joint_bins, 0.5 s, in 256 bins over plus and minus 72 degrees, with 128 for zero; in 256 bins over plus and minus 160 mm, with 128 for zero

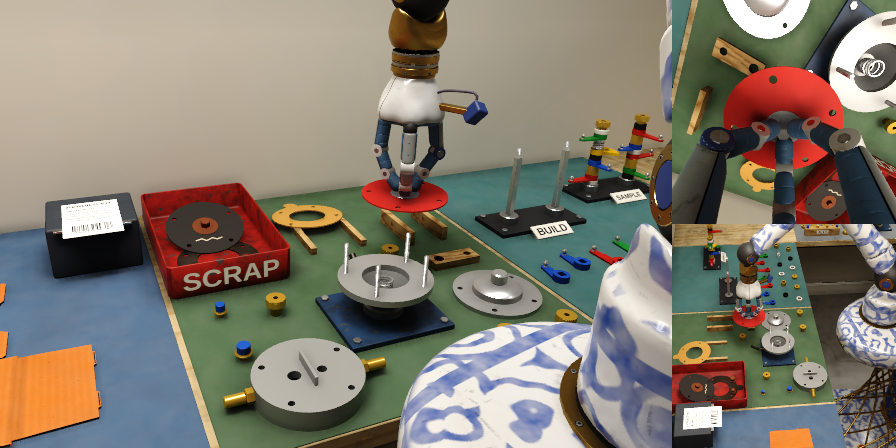R joints 41 37 33 99 -25 51 -77, 519 -139 136, 1 -1 -100, 18 98 -1, 8, tips 0 -13 146, 11 6 146, -10 6 146. Torso joints 573. Base. Camera -65 379 429, 75 -52 -42, -56 -83 3

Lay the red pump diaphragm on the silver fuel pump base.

123 108 133 164 133 111 144 0 128 128 128 128 128 128 128 128 128 128 128 128 128
